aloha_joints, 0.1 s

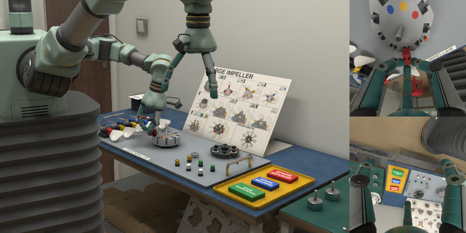R joints -17 132 25 111 -79 93 95, 389 -348 342, 0 0 -100, 0 100 0, 142, tips 0 -82 147, 71 41 147, -71 41 147. L joints 87 28 -99 95 -122 111 -56, 468 152 80, -20 12 -97, 6 -99 -14, 8, tips 0 15 146, 11 -8 146, -7 -6 144. Torso joints 356. Base. Camera -177 -1342 584, 43 86 -27, 89 -45 0
[1.526, 0.495, -1.720, 1.652, -2.122, 1.943, -0.970, 0.06, 0.000, 0.015, 0.146, 0.011, -0.008, 0.146, -0.007, -0.006, 0.144, -0.289, 2.312, 0.431, 1.942, -1.379, 1.631, 1.655, 1.00, 0.000, -0.082, 0.147, 0.071, 0.041, 0.147, -0.071, 0.041, 0.147, 0.356, 0.000, 0.000, 0.000]

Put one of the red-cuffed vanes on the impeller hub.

[1.526, 0.478, -1.734, 1.632, -2.126, 1.958, -0.961, 0.00, 0.001, 0.000, 0.139, 0.003, 0.006, 0.138, -0.008, -0.004, 0.145, -0.289, 2.312, 0.431, 1.942, -1.379, 1.631, 1.655, 1.00, 0.000, -0.082, 0.147, 0.071, 0.041, 0.147, -0.071, 0.041, 0.147, 0.356, 0.000, 0.000, 0.000]
